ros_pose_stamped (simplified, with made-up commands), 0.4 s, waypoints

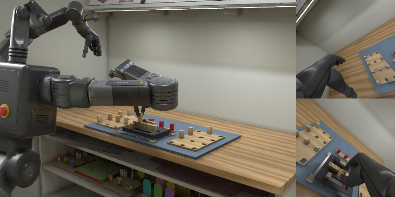R 450 -291 111, 0 -1 -100, 98 -21 1, 4, tips 15 32 124, 16 58 126, 7 45 63, -10 42 56, -22 42 51. L 514 18 345, 0 0 -100, -100 0 0, 96, tips 15 12 123, 21 -106 124, 4 -106 125, -13 -107 122, -28 -104 102. Base. Camera -835 -1013 466, 87 46 -19, 47 -88 2
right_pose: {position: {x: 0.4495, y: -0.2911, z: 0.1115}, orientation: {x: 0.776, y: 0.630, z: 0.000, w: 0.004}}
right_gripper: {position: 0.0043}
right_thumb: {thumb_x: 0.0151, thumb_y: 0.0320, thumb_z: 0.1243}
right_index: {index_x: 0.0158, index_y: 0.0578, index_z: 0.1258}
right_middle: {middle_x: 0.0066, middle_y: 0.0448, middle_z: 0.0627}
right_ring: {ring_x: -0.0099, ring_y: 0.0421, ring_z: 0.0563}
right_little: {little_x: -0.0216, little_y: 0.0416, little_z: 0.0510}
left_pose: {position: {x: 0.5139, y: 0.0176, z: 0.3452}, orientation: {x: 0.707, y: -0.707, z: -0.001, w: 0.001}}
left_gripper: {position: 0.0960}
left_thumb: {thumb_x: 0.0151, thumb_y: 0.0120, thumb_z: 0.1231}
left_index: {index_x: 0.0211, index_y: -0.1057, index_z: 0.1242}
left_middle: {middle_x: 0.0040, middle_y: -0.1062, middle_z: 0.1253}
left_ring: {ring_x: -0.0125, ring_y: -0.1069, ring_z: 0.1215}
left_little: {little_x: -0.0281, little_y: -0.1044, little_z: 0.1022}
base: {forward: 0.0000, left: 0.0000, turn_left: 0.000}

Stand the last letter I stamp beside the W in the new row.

right_pose: {position: {x: 0.4370, y: -0.2755, z: 0.1108}, orientation: {x: 0.776, y: 0.631, z: -0.002, w: 0.001}}
right_gripper: {position: 0.0000}
right_thumb: {thumb_x: 0.0165, thumb_y: 0.0439, thumb_z: 0.1208}
right_index: {index_x: 0.0178, index_y: 0.0466, index_z: 0.1221}
right_middle: {middle_x: 0.0066, middle_y: 0.0448, middle_z: 0.0626}
right_ring: {ring_x: -0.0100, ring_y: 0.0422, ring_z: 0.0562}
right_little: {little_x: -0.0212, little_y: 0.0417, little_z: 0.0509}
left_pose: {position: {x: 0.5140, y: 0.0173, z: 0.3451}, orientation: {x: 0.707, y: -0.707, z: -0.001, w: 0.000}}
